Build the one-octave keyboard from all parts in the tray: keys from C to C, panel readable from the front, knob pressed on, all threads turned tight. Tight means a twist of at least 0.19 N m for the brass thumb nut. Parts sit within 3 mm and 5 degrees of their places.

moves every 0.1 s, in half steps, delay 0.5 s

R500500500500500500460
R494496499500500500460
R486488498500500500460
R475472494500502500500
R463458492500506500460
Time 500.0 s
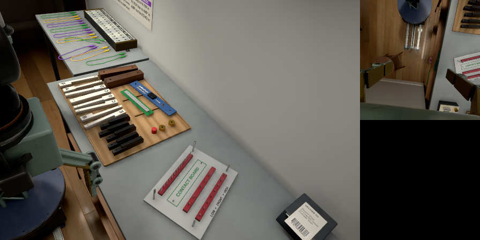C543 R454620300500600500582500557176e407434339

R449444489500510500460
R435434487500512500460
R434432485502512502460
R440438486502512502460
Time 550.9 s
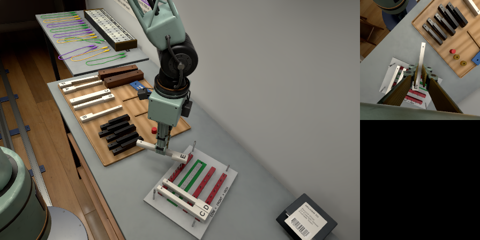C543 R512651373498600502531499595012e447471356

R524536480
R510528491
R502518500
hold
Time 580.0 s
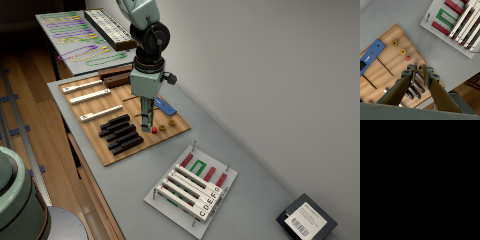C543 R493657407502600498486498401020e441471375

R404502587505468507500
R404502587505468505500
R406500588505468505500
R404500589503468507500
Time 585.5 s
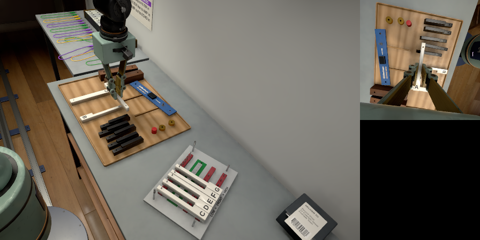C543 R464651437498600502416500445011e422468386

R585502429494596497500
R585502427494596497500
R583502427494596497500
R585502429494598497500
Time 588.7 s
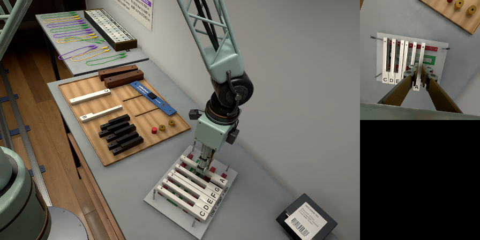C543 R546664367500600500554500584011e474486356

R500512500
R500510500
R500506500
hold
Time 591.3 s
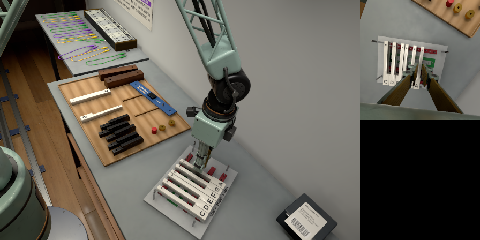C543 R542661369500600500553500585015e471484357

R399500568501458504500
R401500569501456504500
R401500569503456505500
R399500568503456505500
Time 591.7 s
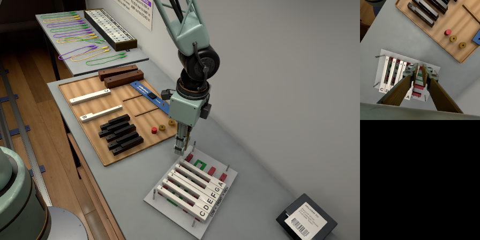C543 R524657382501600499535500594015e457477364

R400500566503458507500
R401502569503458507500
R401500569503458505500
R399502568503456505500
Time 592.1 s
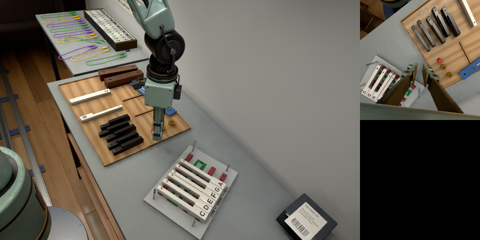C543 R506657395502600499509501600019e445472371

R399504568503458507500
R404508567503464507500
R411512562503474507500
R420518554505482505500
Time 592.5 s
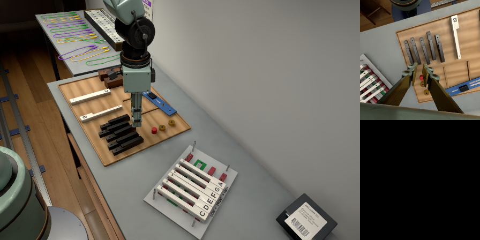C543 R482657411502600499474502597019e433469378

R438528542505490507500
R455532529
R477532516
R491524507
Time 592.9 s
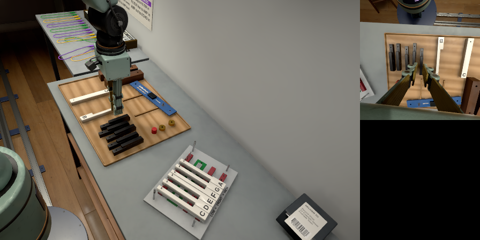C543 R461658426502600498447503585019e423468386

R500514502
R500506500502500502500
hold
hold
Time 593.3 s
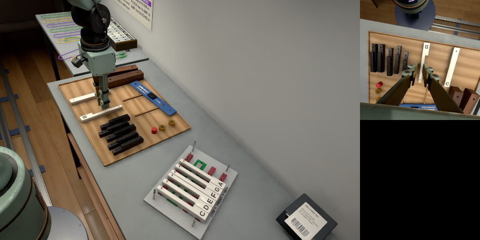C543 R448663435502600499440502580019e419470395

R502506500
R504512503
R502520502
R500524500
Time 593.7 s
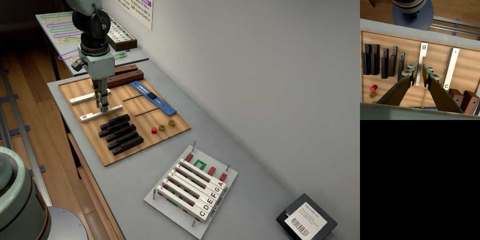C543 R447666435500600500440500580019e421472399

R500524498
R500520500
R498512500
R500508500
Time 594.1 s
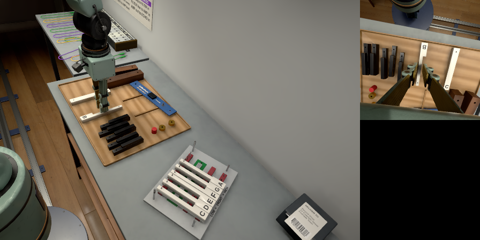C543 R447667436500600500440500580019e423473400

hold
R500502500
hold
R500500500500498498488
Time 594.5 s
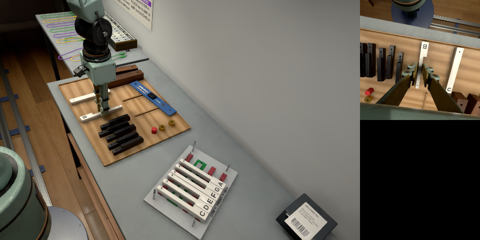C543 R447672436499600500440500580019e426476404

hold
R500500500500500500500
hold
hold
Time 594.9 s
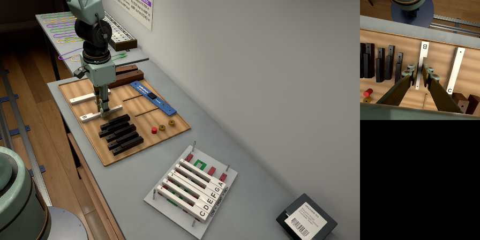C543 R447673436500600500440500580019e426476405

hold
hold
hold
R500486500
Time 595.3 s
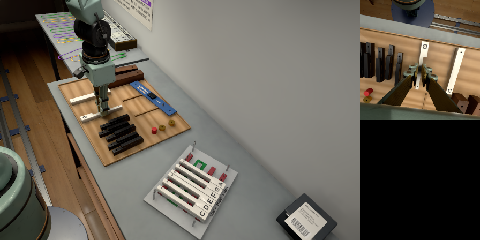C543 R447673436500600500439500579011e426476405

R500468498
R507444493500498500500
R520428489500494500500
R543426475500484500500
R565438462498472500500
R581456453498460500500
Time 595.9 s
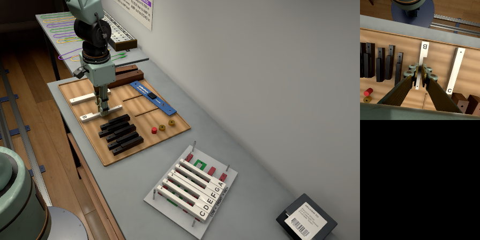C543 R447672436500600500439500579011e425476404

R588472448496452499500
R590486446496448497500
R590494446497446495500
R590498444497444493500
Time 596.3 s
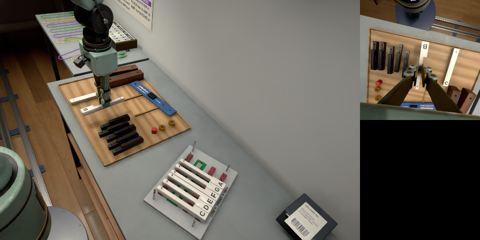C543 R451658433500600501435499576011e419468390

R592502444497444493500
R592502444497444495500
R593502443495444495500
R595502443495442495500
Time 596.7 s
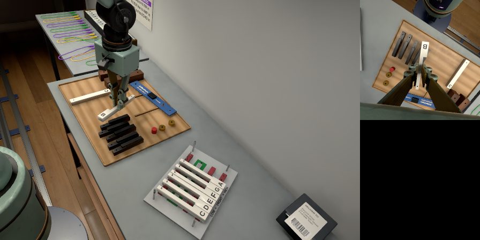C543 R469651423498600502413497550011e424467379

R595502443497442495500
R597504441497442495500
R597502441497440495500
R599504440497440495500
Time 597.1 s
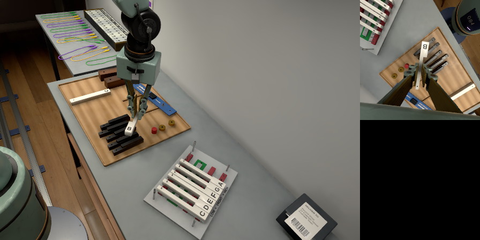C543 R488651411498600502401498511011e434469374

R600502438497440495500
R602504438499440496500
R606508439499444494500
R599516440497458495500
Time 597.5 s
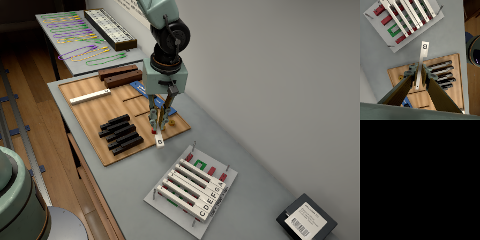C543 R507651399498600502405498469011e445472369

R590520444497472495500
R570530457497484495500
R550538470
R527536484
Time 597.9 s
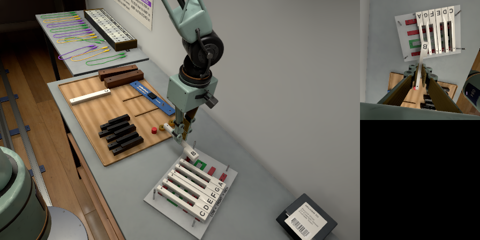C543 R528651386498600501427499431011e457476364

R509528493
R502516500
hold
hold
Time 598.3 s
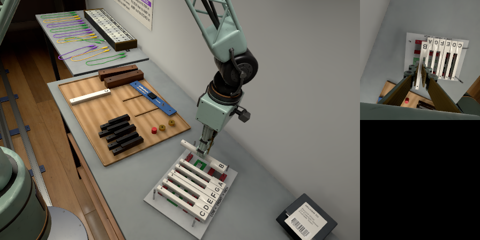C543 R546655375498600501445499417011e470483359

hold
R500502500
R498504500
R498508500
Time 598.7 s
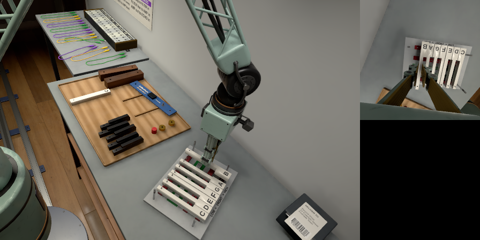C543 R550660373500600500445500416011e475486359

R500510500
R500512500
R500510500
R500510500
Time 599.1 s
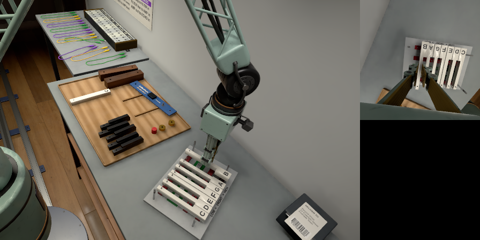C543 R550661373500600500445500416011e475487359

R500510500
R500512500
R500512500
R500512500
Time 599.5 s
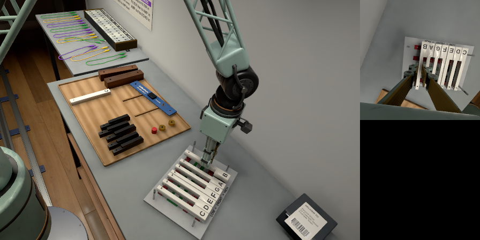C543 R550663373500600500445500416011e476487359

R500510500
R500510500
R500512500
R500510500
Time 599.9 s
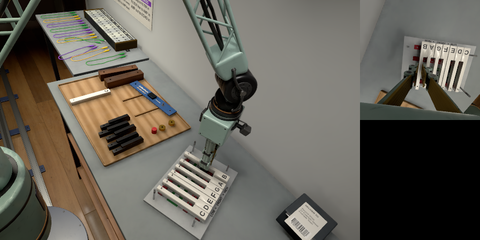C543 R550665373500600500445500416011e477489359

hold
R500502500
hold
hold
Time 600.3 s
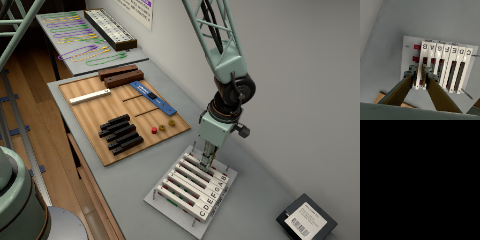C543 R550668373500600500445500416011e479490360

R500502500500500500510
R500502500500500500504
hold
hold
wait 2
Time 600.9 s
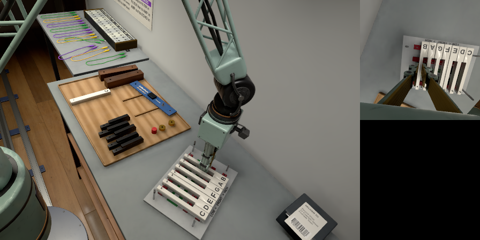C543 R550668373500600500445500416011e479490360

hold
hold
R500486500
R498472502
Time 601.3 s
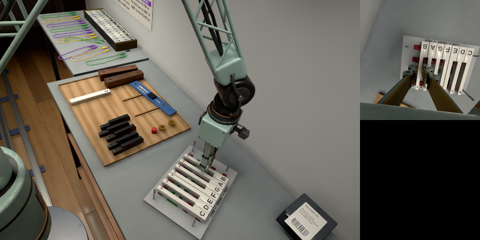C543 R550669373500600500445500416015e480490360

R482458513500498500500
R463454526500496500500
R436460546500492500500
R415472559500488500500
R403486569500480502500
R399490570500472502517
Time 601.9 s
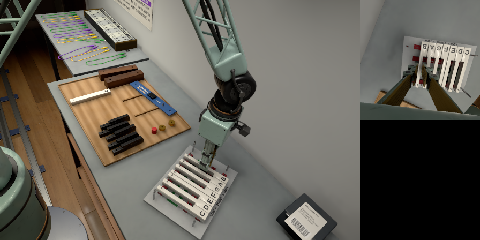C543 R549665373500600500445500416015e478489360

R401498571502468502500
R399500570501466504500
R399500572501464504500
R399500572503464505500
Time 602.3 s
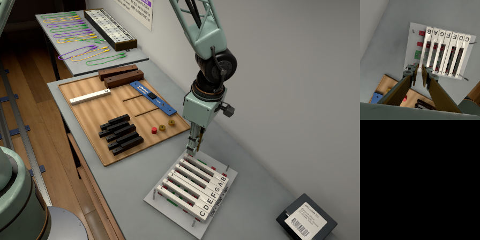C543 R535657384501600500452500412015e465481363

R399500570503464505500
R401502571503466505500
R401502571503466505500
R399500570503464505500
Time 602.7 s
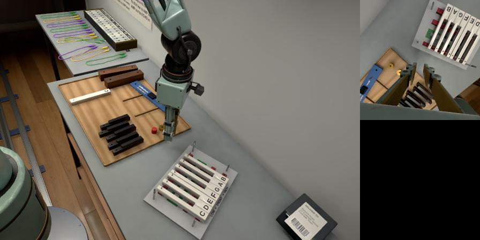C543 R514657399502600499473499404032e452476371

R399500572503464507500
R399500572503464507500
R401500571503466507500
R399502570503466507500
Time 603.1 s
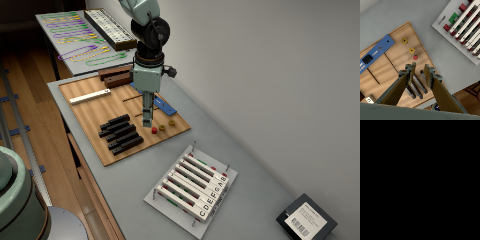C543 R493657414502600499499499400032e441472379

R399502572503466505500
R399502572503466505500
R399504572503468507500
R401508571503474507500
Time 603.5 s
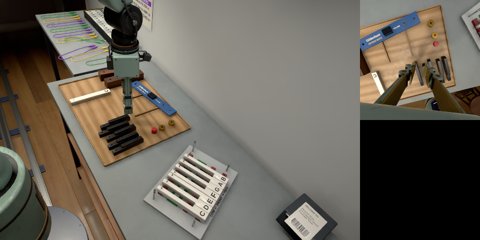C543 R472657429502600499525498403032e429470387

R408512566503482507500
R417518559503488507500
R438526546505492507500
R454534533
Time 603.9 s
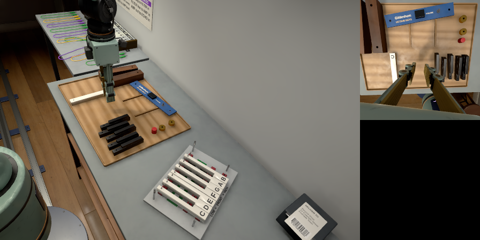C543 R453657442503600498545497411032e418470395

R475532518
R490526509
R500514502
hold
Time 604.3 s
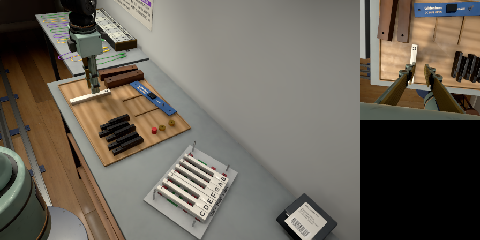C543 R432660457502600498558497419032e409472404

hold
R502504500
R502510500
R500518500
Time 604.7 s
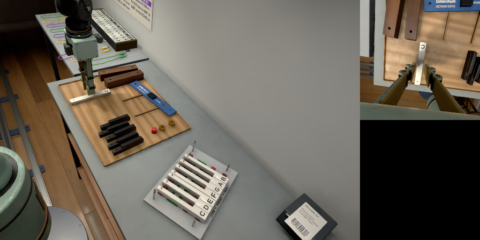C543 R427666460501600500559499419032e408475412

R500520500
R500520500
R500516500
R500512500
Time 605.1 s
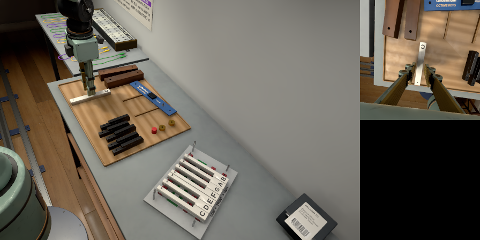C543 R427666460500600500559500419032e409475412

R500506500
R500502500
R500502500500500500485
hold
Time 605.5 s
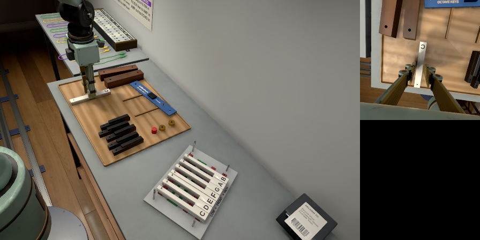C543 R427670460500600500559500419032e411477416

hold
hold
hold
hold
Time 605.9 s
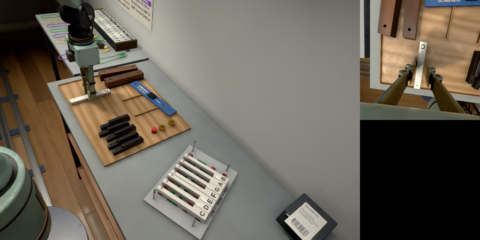C543 R427672461500600500559500419032e411478417

hold
R500500500500500500490
hold
hold
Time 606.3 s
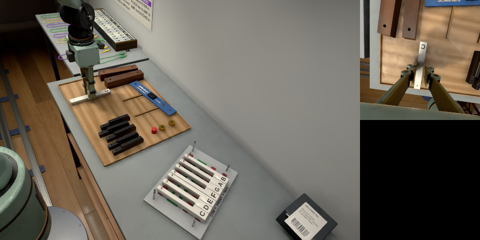C543 R428672461500600500559500419023e411479417

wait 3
R500484500
R500466498
R507442493500502500500
R522428488500504500500
R543426471498506502500
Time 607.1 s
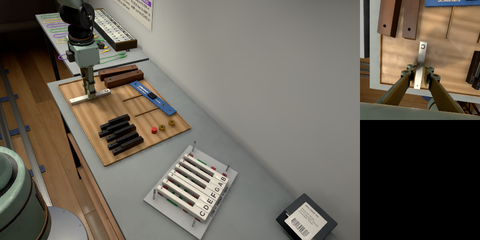C543 R428672461500600500559500419022e411479417

R566438456498512500500
R587458443498520500500
R598472435498526498500
R607486431496532497500
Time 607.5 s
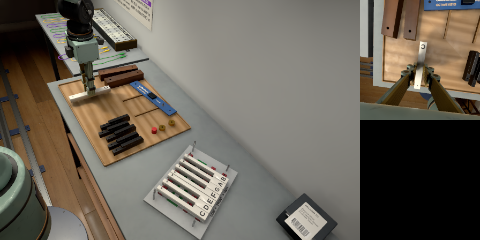C543 R428665460500600501558501419022e409475411

R607494429494534497500
R610502427495536495500
R608502427495536495500
R608502427495536493500
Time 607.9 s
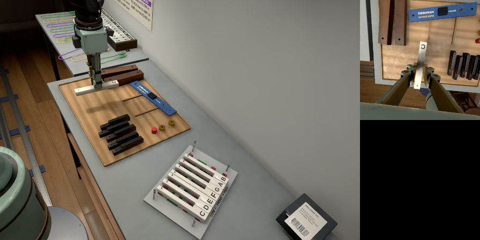C543 R441652452498600502551502414022e411468394

R610502427495536495500
R610504427495534495500
R609502429495534495500
R608502427495536495500
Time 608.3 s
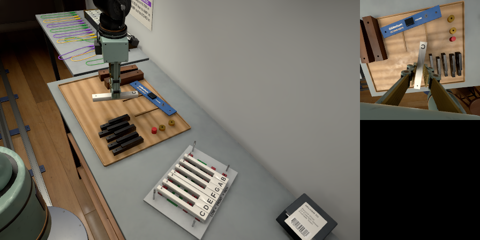C543 R463650437497600502529503404022e421468385

R608502427495536495500
R608504427495536495500
R607502429495536495500
R609502429495536495500
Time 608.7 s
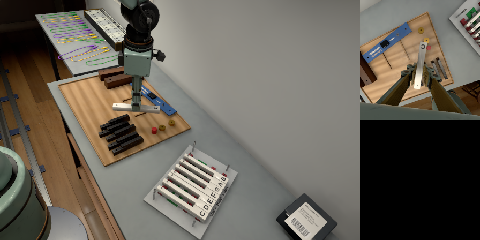C543 R486650422497600503504503400022e432469379

R607502429494534497500
R610506427496530497500
R607510429497526495500
R601516432497520495500
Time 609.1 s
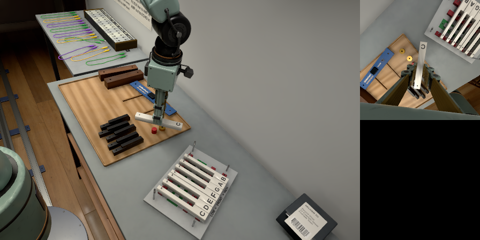C543 R508649407498600502478502402022e444472372

R591520440497514495500
R573530451
R550538466
R525538482
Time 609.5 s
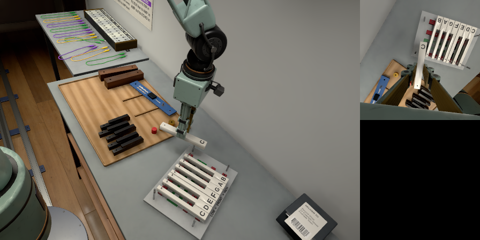C543 R531650392498600502455500411022e458477366

R509528493
R502516500
hold
hold
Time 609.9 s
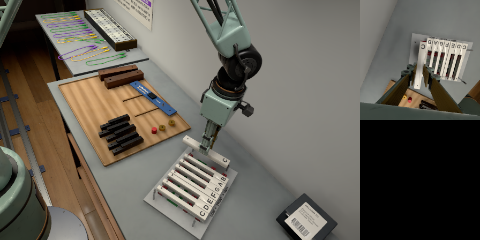C543 R549653379498600502446500416022e471484361

hold
R498502500500502500500
R498504500
R500506500
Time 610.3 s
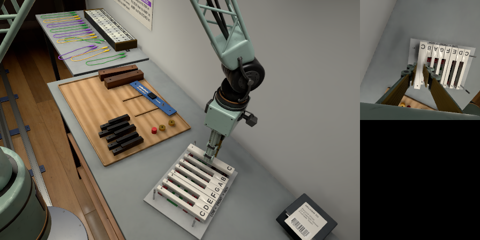C543 R553659377500600501446500416022e475487361

R500508500
R500510500
R500510500
R500510500
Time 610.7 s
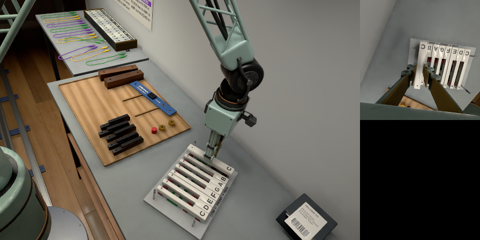C543 R553659377500600500446500416022e475487361

R500508500
R500508500
R500510500
R500510500
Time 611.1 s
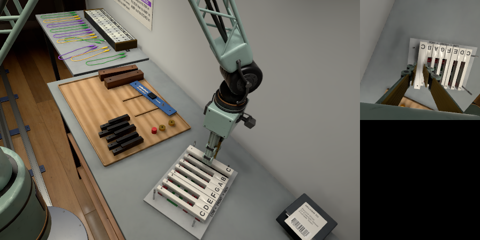C543 R553661377500600500445500416022e476488361

R500510500
R500508500
R500510500
R500508500
